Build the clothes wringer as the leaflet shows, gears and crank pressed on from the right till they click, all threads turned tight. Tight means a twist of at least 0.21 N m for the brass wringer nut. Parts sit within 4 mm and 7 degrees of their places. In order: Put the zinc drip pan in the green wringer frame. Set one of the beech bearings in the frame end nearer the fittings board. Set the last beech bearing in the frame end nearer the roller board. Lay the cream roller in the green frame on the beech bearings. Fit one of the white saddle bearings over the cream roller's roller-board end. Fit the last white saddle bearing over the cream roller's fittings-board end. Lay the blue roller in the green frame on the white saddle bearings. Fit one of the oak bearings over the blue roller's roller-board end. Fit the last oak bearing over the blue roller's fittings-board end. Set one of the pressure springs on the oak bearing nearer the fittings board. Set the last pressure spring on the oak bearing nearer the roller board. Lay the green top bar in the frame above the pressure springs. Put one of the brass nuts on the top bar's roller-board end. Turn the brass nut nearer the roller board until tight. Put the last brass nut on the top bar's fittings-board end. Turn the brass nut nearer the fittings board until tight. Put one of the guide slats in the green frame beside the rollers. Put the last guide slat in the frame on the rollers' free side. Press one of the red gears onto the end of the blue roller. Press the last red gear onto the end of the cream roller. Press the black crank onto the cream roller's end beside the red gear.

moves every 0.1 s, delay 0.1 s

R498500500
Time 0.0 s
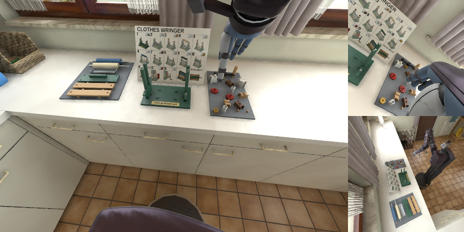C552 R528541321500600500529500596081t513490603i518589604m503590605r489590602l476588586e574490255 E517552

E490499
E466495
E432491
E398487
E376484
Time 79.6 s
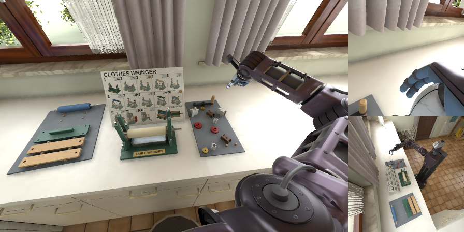C546 R569584383474591533579501561036t513516604i520564605m505564605r492534556l482533551e595553295 E472546

hold
hold
hold
hold
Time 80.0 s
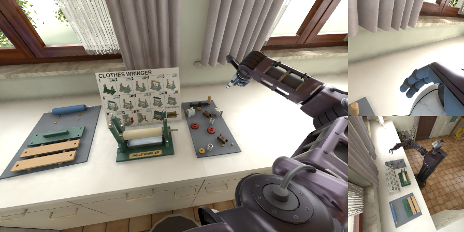C546 R570584383474591533579500561036t513516604i520564605m505564605r492534556l482533551e597553296 E472546

hold
hold
hold
hold
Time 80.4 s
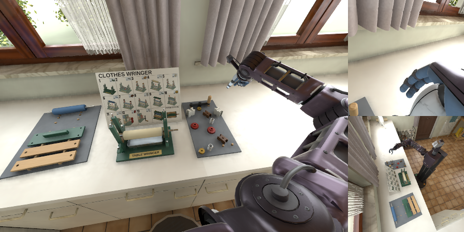C546 R570584383474591533579501561036t513516604i520564605m505564605r492534556l482533551e596553295 E472546

hold
hold
hold
R499513499
R498529500
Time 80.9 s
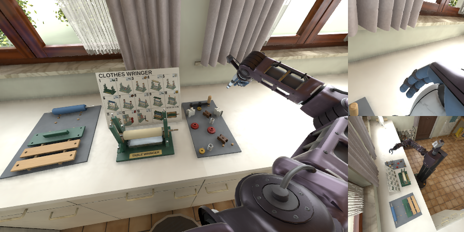C546 R570584384474591533579500561036t513516604i520564605m505564605r492534556l482533551e596553295 E472546

R497546500500499500500
R497554501
R497558500500499500500
R498556500501499500500
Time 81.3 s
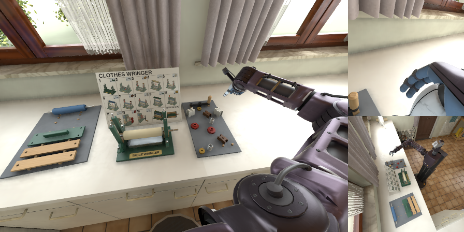C546 R569602384474591532578501562036t513516604i520564605m505564605r492534556l482533551e596556296 E472546

R498545499
R499532499
R499516499
hold
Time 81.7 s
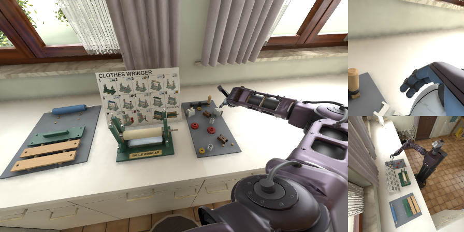C546 R569619384473591533578500563036t513516604i520564605m505564605r492534556l482533551e594560298 E472546

R499500499
hold
hold
R499503499500505500500
R498508498500509500500
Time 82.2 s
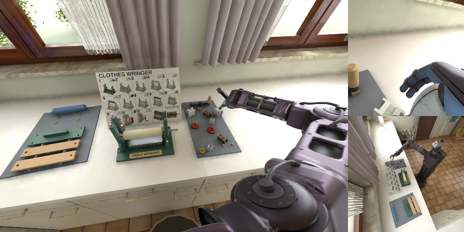C546 R569620384474591533578500563036t513516604i520564605m505564605r492534556l482533551e594560298 E472546

R497515498499510500500
R497520499499509500500
R498520499
R499518499t500505500i500495500m500494500
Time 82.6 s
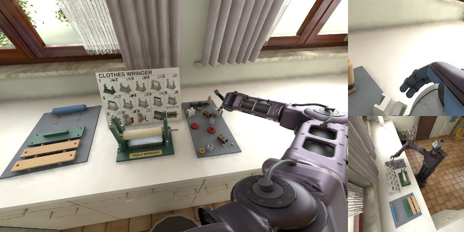C546 R569625384477591535585501553036t513516604i520564605m505564605r492534556l482533551e592563300 E472546

R499510499t500511500i500489500m500488500
R499504499i500489500
Rt500507499i500498500m500497499r500500499l500500499
Rt501517495i499496498m500495497r500500497l501500498
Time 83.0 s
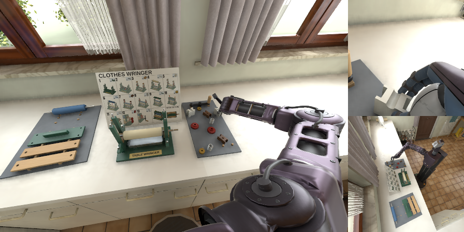C546 R569630384478591535586501552022t513521605i520556606m505556606r492534556l482533551e591566301 E472546

Rt503527489i498490496m499490494
Rt503526489i498488496m499488494l501500498
Rt503526489i498485495m499485494r500500498l501500498
R499499499r500500498
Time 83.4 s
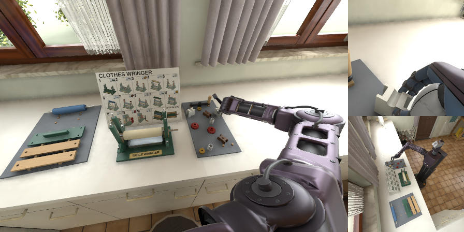C546 R569630384478591535586501552020t513524604i519557605m505557605r492534553l483533548e591566301 E472546

Rr500500498l500500498
Rt502526489r500500498l500500498
hold
Rr500500498l500500498
R499497499
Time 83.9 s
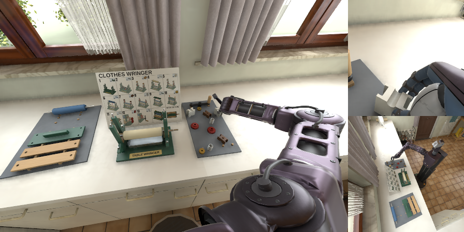C546 R569630384478591535586501552020t513524604i519557605m504556605r492534551l483533546e591566301 E472546

R499484499
R497470499t501526489r500501498l500501499
R489462496501495500500
R478462491500489500500
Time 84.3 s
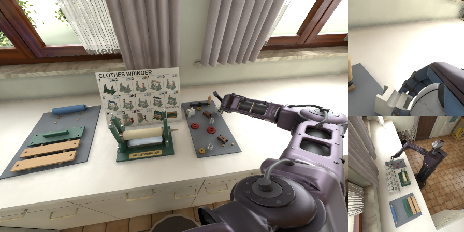C546 R568623383478591535585501552020t513524604i519557605m504556605r492534548l482533544e592562300 E472546

R464464487500482500500
R453465484500478500500
R446465482501474500500r499501499l500501499
R445465481501473500500
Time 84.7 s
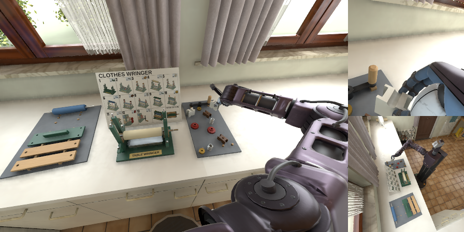C546 R554609378470591529570500571020t512524604i519557605m504556605r492535548l482534543e594558298 E472546

R443464480500472500500
R442463480500472500500
R443463481500472501500
R442463481500471501500e489501515
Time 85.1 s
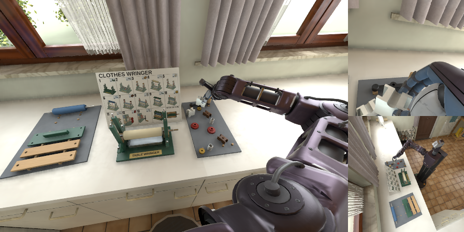C546 R532595371462591517540499592020t512524604i519557605m504556605r491535547l482535543e593558301 E472546

R442465481500471501500
R442467481500470500500
R441472480500468500500
R442478481500467500500
